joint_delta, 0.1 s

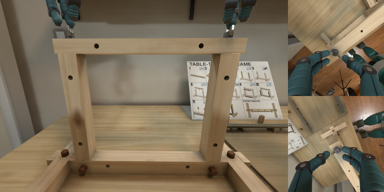R joints 121 63 -81 93 116 -97 -97, 463 -165 346, 0 1 -100, -90 43 1, 30, tips 0 -24 145, 12 23 146, -12 24 147. L joints 143 58 -113 91 132 -82 96, 464 140 349, 0 0 -100, -69 -72 0, 31, tips 0 25 145, 12 -24 147, -12 -24 147. Torso joints 468. Base. Head 0 15. Camera 201 0 266, 96 0 -27, 0 -100 0

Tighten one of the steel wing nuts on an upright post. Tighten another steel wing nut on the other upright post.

R476489533493482479223499t500500499i500500500m500500500 L529485450497530524748501t500500500i500500500m500499500 B500500500 E500500
